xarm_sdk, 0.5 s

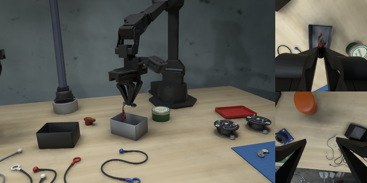R 249 -190 175, 1 -3 -100, -5 100 -3, 66. L 290 209 105, -1 -2 -100, -64 77 -1, 8. Camera 839 69 299, -92 28 -28, 30 95 -3
right.set_servo_cartesian([248.9, -189.6, 175.3, -178.3, 0.5, -177.0])
right.set_gripper_position(850)
left.set_servo_cartesian([289.6, 208.9, 104.9, -179.3, -1.1, -140.2])
left.set_gripper_position(103)

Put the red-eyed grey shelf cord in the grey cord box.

right.set_servo_cartesian([248.9, -189.6, 175.3, -178.3, 0.5, -176.9])
left.set_servo_cartesian([291.7, 209.4, 34.1, -179.6, -0.5, -139.8])
left.set_gripper_position(39)
